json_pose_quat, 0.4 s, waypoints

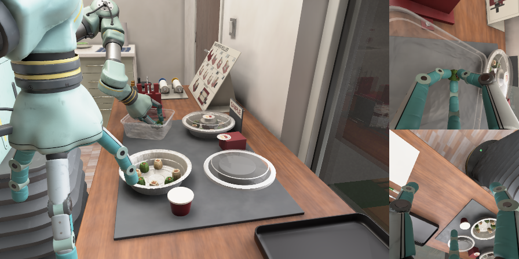R 270 -360 204, 0 0 -100, 0 100 0, 142, tips 0 -82 147, 71 41 147, -71 41 147. L 471 271 37, 61 28 -74, 68 30 67, 14, tips 0 15 147, 13 -7 146, -13 -8 146. Base. Camera 331 -656 425, 27 87 -41, 96 -29 2
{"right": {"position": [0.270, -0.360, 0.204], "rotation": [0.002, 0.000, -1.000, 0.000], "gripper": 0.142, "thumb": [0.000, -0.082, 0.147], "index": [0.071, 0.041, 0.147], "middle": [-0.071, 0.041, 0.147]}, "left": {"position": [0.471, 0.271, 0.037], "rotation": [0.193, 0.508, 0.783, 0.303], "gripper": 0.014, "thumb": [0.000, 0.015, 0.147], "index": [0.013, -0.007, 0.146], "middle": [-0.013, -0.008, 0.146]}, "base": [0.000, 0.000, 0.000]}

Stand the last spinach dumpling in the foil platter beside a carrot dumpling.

{"left": {"position": [0.469, 0.270, 0.034], "rotation": [0.190, 0.509, 0.784, 0.301], "gripper": 0.001, "thumb": [0.000, 0.012, 0.145], "index": [0.009, -0.005, 0.144], "middle": [-0.010, -0.005, 0.144]}}
